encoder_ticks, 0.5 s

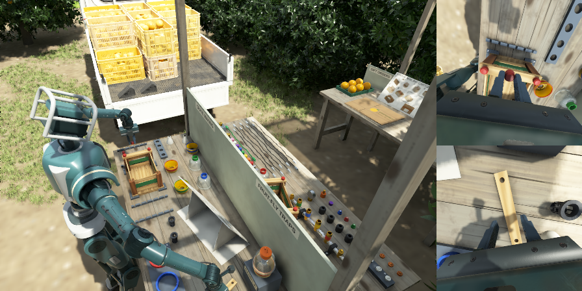R joints 52 83 -91 48 -54 53 -58, 320 -712 61, 19 4 -98, 17 -98 -1, 48. L joints 70 74 -72 118 -96 91 -59, 384 331 215, 0 0 -100, 98 -20 0, 21. Torso joints 493. Base. Camera -16 -1172 1297, 47 64 -61, 81 -59 0
2642,2992,1014,2599,1434,2648,1390,48,2846,2887,1225,3386,961,3085,1381,21,493,0,0,2048

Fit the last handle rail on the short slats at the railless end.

2625,2967,1013,2566,1456,2643,1367,48,2847,2885,1225,3386,963,3086,1382,0,493,0,0,2048
